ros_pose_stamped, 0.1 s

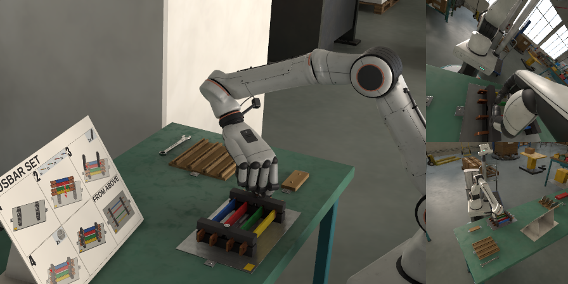R 477 188 920, -7 1 -100, -99 14 7, 0, tips 24 52 154, 26 79 156, 9 64 89, -14 61 80, -31 59 73. Base. Camera -545 1387 1772, 64 -65 -41, -70 -72 4
pose: {position: {x: 0.4766, y: 0.1882, z: 0.9200}, orientation: {x: 0.657, y: -0.753, z: -0.024, w: 0.023}}
gripper: {position: 0.0000}
thumb: {thumb_x: 0.0242, thumb_y: 0.0517, thumb_z: 0.1540}
index: {index_x: 0.0259, index_y: 0.0795, index_z: 0.1562}
middle: {middle_x: 0.0094, middle_y: 0.0636, middle_z: 0.0890}
ring: {ring_x: -0.0142, ring_y: 0.0607, ring_z: 0.0799}
little: {little_x: -0.0312, little_y: 0.0589, little_z: 0.0728}
base: {forward: 0.0000, left: 0.0000, turn_left: 0.000}

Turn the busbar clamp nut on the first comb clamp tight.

pose: {position: {x: 0.4761, y: 0.1874, z: 0.9191}, orientation: {x: 0.680, y: -0.733, z: -0.023, w: 0.024}}
thumb: {thumb_x: 0.0242, thumb_y: 0.0507, thumb_z: 0.1540}
index: {index_x: 0.0259, index_y: 0.0805, index_z: 0.1562}
middle: {middle_x: 0.0094, middle_y: 0.0636, middle_z: 0.0889}
ring: {ring_x: -0.0143, ring_y: 0.0610, ring_z: 0.0793}
little: {little_x: -0.0307, little_y: 0.0589, little_z: 0.0729}
base: {forward: 0.0000, left: -0.0002, turn_left: 0.000}
